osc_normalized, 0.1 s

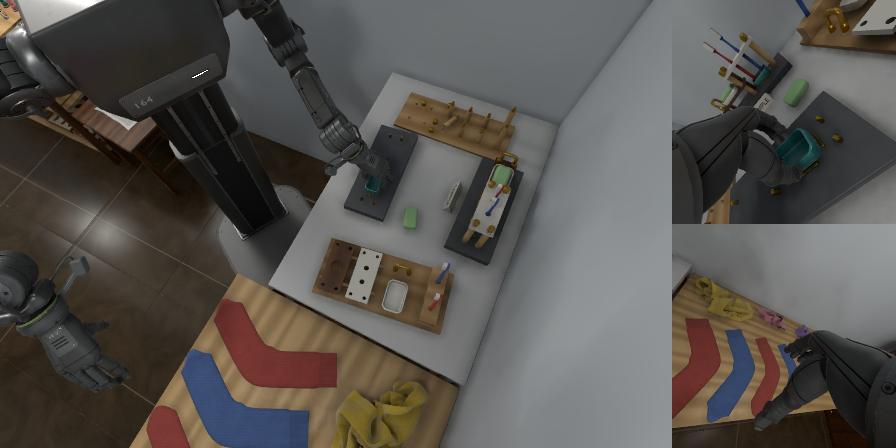R 469 -321 336, 0 0 -100, 100 0 0, 81, tips 13 -10 103, 18 89 104, 3 90 105, -11 90 102, -24 88 86. L 323 330 54, -8 11 -99, -83 -56 0, 35, tips 13 -15 104, 20 -63 105, 5 -63 105, -8 -36 47, -18 -35 43. Base. Camera 748 12 978, -37 15 -92, 54 84 -8

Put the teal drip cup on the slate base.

[0.000, 0.000, 0.000, 0.000, 0.000, 0.000, -1.00, 0.000, 0.000, 0.000, 0.000, 0.000, 0.000, 0.000, 0.000, 0.000, 0.000, 0.000, 0.000, 0.000, 0.000, 0.000, -0.002, -0.003, 0.001, 0.000, 0.000, 0.000, 0.06, -0.005, 0.088, 0.012, 0.005, -0.048, 0.005, 0.001, -0.043, 0.004, 0.000, 0.000, 0.000, 0.000, 0.000, 0.000, 0.000, 0.000, 0.000]
